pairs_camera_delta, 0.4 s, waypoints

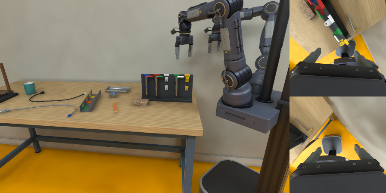R 527 -348 1373, 3 93 36, 77 -25 59, 110. L 244 -251 1129, 3 93 36, 77 -25 59, 110. Base. Camera 1335, -3 -93 -36

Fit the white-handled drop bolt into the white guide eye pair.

R: position x=+1 y=+0 z=+0 | L: position x=+1 y=+0 z=+0 | base forward=+40 left=-8 turn_left=-5.1
